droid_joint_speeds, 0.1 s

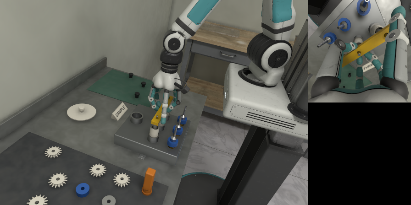R joints -23 13 137 11 30 18, 373 159 153, -4 8 -100, 100 -7 -5, 28, tips 0 -23 147, 100 -32 140, 13 17 146, -13 18 146, -89 -29 145. Torso joints 734. Base. Camera 274 879 638, 15 -82 -54, -95 -27 15

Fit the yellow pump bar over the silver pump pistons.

[0.00, 0.00, 0.00, 0.00, 0.00, 0.00, 0.73, 0.000, -0.052, -0.003, 0.062, -0.021, -0.044, 0.032, 0.053, 0.000, -0.042, 0.053, 0.001, -0.109, -0.040, -0.059, 0.000, 0.000, 0.000, 0.00]
